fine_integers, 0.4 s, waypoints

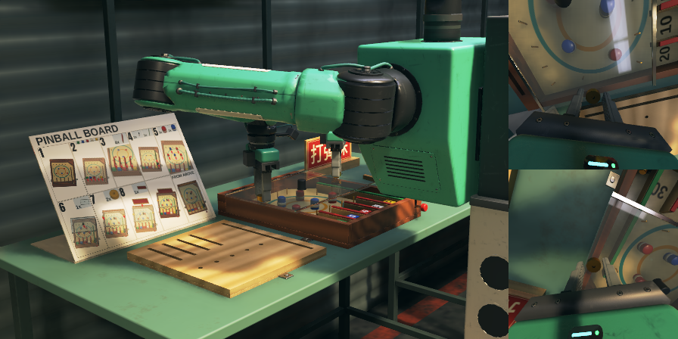R 492 -260 58, 0 0 -100, -50 86 0, 36. L 497 46 57, 0 0 -100, -89 45 0, 36. Base. Camera -605 1283 519, 66 -72 -23, -74 -67 -2
49202,-26002,5840,8159,-30316,-72,3587,49661,4603,5720,-16440,26763,18,3607,0,0,0

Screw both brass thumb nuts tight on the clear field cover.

49194,-25993,5819,426,-31392,15,0,49702,4611,5700,-9340,29999,67,7,4,-6,0
